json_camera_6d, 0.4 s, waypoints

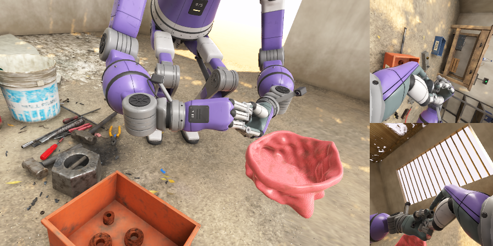R 124 -22 471, 73 7 68, 68 -4 -73, 15, tips 15 26 124, 16 68 125, 6 43 75, -10 40 66. L 121 -21 473, -78 -26 -57, 17 -96 21, 4, tips 14 -33 123, 16 -60 125, 7 -45 63, -11 -43 56. Camera 652, 16 -84 -52
{"right": {"position": [0.124, -0.022, 0.471], "rotation": [0.025, -0.997, 0.076, 0.682, -0.038, -0.731], "gripper": 0.015, "thumb": [0.015, 0.026, 0.124], "index": [0.016, 0.068, 0.125], "middle": [0.006, 0.043, 0.075], "ring": [-0.010, 0.040, 0.066]}, "left": {"position": [0.121, -0.021, 0.473], "rotation": [0.604, -0.070, -0.794, 0.168, -0.963, 0.212], "gripper": 0.004, "thumb": [0.014, -0.033, 0.123], "index": [0.016, -0.060, 0.125], "middle": [0.007, -0.045, 0.063], "ring": [-0.011, -0.043, 0.056]}}

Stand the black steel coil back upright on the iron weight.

{"right": {"position": [0.124, -0.020, 0.472], "rotation": [0.022, -0.996, 0.083, 0.689, -0.045, -0.723], "gripper": 0.005, "thumb": [0.015, 0.031, 0.124], "index": [0.016, 0.063, 0.125], "middle": [0.005, 0.043, 0.074], "ring": [-0.011, 0.040, 0.066]}, "left": {"position": [0.121, -0.021, 0.473], "rotation": [0.604, -0.070, -0.794, 0.167, -0.963, 0.212], "gripper": 0.001, "thumb": [0.015, -0.041, 0.121], "index": [0.017, -0.053, 0.123], "middle": [0.007, -0.045, 0.063], "ring": [-0.011, -0.043, 0.056]}}
